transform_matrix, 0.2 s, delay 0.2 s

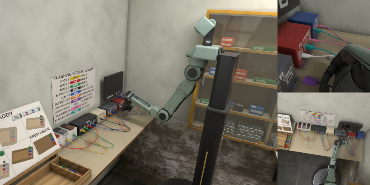R 711 -92 34, 47 9 -88, -3 -99 -12, 0, tips 22 47 129, 25 64 131, 8 53 79, -14 51 71. Base. Camera -286 1391 817, 47 -83 -31, -85 -51 7
matrix: 0.883 -0.027 0.468 0.711 -0.080 -0.993 0.092 -0.092 0.462 -0.119 -0.879 0.034; gripper: 0.000; thumb: 0.022 0.047 0.129; index: 0.025 0.064 0.131; middle: 0.008 0.053 0.079; ring: -0.014 0.051 0.071
base: 0.000 0.000 0.000

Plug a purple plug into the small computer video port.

matrix: 0.865 0.004 0.502 0.713 0.105 -0.979 -0.173 -0.095 0.491 0.202 -0.847 0.035; gripper: 0.001; thumb: 0.023 0.054 0.126; index: 0.027 0.057 0.127; middle: 0.008 0.054 0.077; ring: -0.014 0.052 0.068
